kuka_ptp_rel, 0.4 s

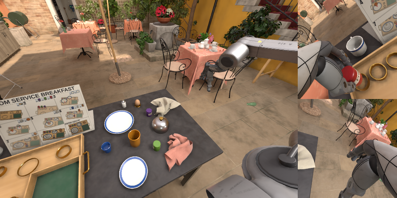R joints 56 104 -60 101 -102 54 -132, 559 -538 1085, 1 0 -100, 91 -42 0, 104, tips 9 -10 133, 25 112 135, 7 113 135, -11 113 131. L joints 6 89 -26 87 89 -33 3, 538 712 918, 0 -1 -100, -100 -5 0, 34, tips 14 -24 134, 26 -74 136, 6 -74 136, -11 -46 60. Torso joints 759. Base. Head -20 41. Camera 133 -27 1466, 70 -26 -66, -34 -94 0

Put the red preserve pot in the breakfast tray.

R: PTP_REL {A1 0.04, A2 -0.04, A3 0.02, A4 0.00, A5 -0.04, A6 0.08, A7 0.03}
L: PTP_REL {A1 0.22, A2 -0.98, A3 -0.28, A4 -0.66, A5 -0.58, A6 0.12, A7 -0.30}
L: GRIP(19.7)
